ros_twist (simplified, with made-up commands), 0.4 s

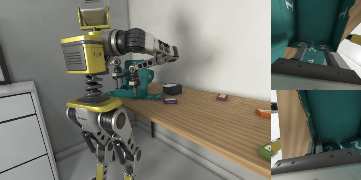R 335 -53 34, 2 0 -100, 100 3 2, 3. L 398 140 84, 0 0 -100, -100 6 0, 61. Base. Camera -520 -507 326, 85 46 -25, 46 -89 -6

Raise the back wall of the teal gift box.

right_twist: {linear: {x: -0.029, y: 0.010, z: 0.000}, angular: {x: 0.00, y: 0.00, z: -0.14}}
right_gripper: {position: 0.000}
left_twist: {linear: {x: 0.000, y: -0.001, z: 0.000}, angular: {x: -0.01, y: -0.01, z: -0.10}}
left_gripper: {position: 0.061}
cmd_vel: {linear: {x: 0.000, y: 0.000}, angular: {z: 0.000}}
